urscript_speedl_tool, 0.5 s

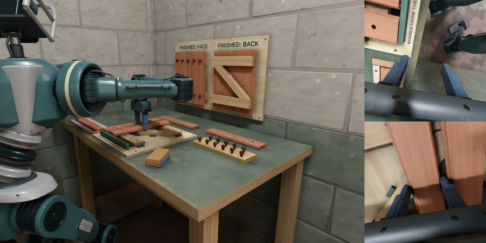R -195 313 1107, 0 100 -1, -65 0 76, 55. L -430 246 1039, 0 100 1, -76 0 -65, 61. Base. Camera 361, 0 26 97, 100 1 0

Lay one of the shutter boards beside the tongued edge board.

speedl(in_tool([0.003, 0.000, 0.001, 0.00, -0.01, 0.00]), a=5) # right
rq_move(149) # right
speedl(in_tool([0.000, 0.000, 0.000, 0.00, 0.00, 0.00]), a=5) # left
rq_move(114) # left
set_base([0.000, 0.000, 0.000])
